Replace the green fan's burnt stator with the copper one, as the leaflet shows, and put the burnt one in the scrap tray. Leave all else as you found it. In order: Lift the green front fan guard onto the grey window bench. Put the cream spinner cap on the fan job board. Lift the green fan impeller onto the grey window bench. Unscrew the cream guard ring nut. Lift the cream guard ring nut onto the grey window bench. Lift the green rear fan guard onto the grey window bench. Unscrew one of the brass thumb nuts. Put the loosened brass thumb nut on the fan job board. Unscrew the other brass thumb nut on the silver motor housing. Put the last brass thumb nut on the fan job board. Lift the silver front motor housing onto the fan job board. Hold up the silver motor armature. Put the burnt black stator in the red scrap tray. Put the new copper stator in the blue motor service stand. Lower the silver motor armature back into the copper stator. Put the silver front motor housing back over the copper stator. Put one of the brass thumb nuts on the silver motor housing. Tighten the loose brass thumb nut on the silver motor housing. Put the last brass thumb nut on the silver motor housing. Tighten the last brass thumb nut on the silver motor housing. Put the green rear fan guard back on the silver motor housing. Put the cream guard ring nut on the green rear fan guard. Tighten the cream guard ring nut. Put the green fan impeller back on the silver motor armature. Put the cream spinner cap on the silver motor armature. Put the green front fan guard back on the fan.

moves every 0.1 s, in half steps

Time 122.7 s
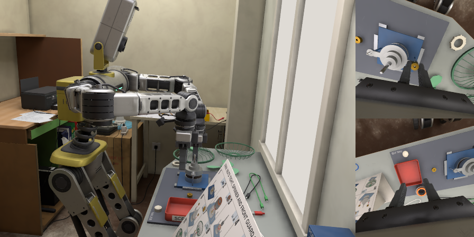C514 R508602494500600500510500599045e450543452 L523625562500600500501500600019e509554631

L500500500500430500500
L500500500500400500500
L500500500500386500500
L500500500500382500500e500494500
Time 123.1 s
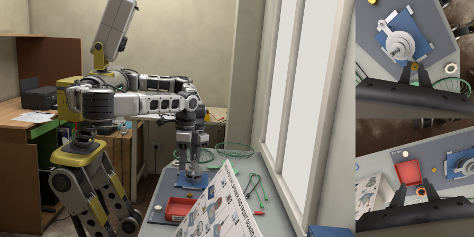C514 R508602494500600500510500599045e450543452 L523625562500600500434500575019e508555631

L500500500500382500500
L500500500500382500500
L500500500500382500500
L500500500500382500500
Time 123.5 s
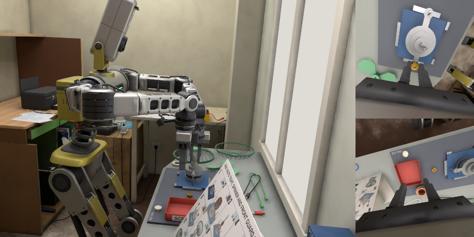C514 R508602494500600500510500599045e450543452 L523625562500600500400500498019e509554631

L500500500500384500500
Re501500502 L500500500500384500500e500494497
L500500500500382500500
L500500500500382500500
